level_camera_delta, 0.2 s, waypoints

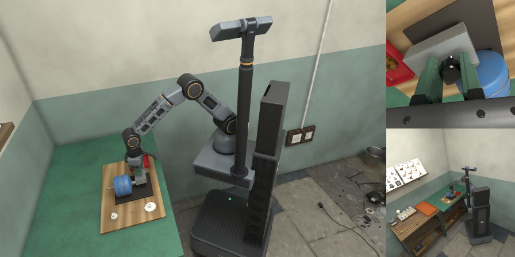R -304 808 859, 0 100 0, 0 0 -100, 25. Base. Camera 931, -3 56 83, 100 6 0

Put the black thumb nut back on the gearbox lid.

R500509501500513500476 B500500500
